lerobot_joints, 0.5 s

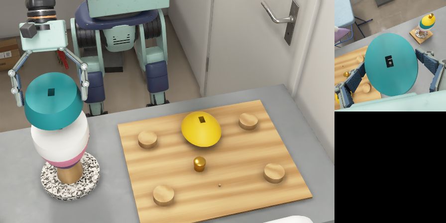R joints -7 31 -46 101 63 39 -69, 611 -242 295, 56 -5 -83, -10 -100 0, 131. Torso joints 429. Base. Camera 1441 -178 1065, -68 17 -71, 24 97 0
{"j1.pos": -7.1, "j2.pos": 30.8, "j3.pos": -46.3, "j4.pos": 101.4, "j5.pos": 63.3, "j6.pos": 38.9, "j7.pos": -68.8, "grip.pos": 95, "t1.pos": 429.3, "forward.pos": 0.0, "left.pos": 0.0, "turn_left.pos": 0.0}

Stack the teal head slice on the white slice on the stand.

{"j1.pos": -3.3, "j2.pos": 34.6, "j3.pos": -41.1, "j4.pos": 104.8, "j5.pos": 74.2, "j6.pos": 34.4, "j7.pos": -80.1, "grip.pos": 88, "t1.pos": 429.3, "forward.pos": 0.0, "left.pos": 0.0, "turn_left.pos": 0.0}
